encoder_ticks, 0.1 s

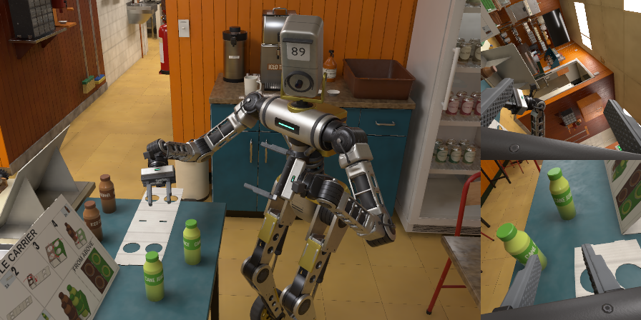R joints 36 32 -22 93 -103 65 -30, 561 -128 970, 45 74 -50, 82 -56 -9, 50. L joints 16 41 12 118 -61 52 12, 440 208 1190, 46 -86 21, -59 -12 80, 110. Torso joints 409. Base. Camera 1194 1021 1744, -58 -68 -44, -76 65 1
2461,2411,1793,3109,876,2790,1712,50,2231,2519,2187,3387,1355,2642,2179,110,409,0,0,2048

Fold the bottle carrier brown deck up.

2507,2385,1745,2971,807,2758,1666,50,2232,2519,2187,3387,1356,2642,2178,110,409,0,0,2048
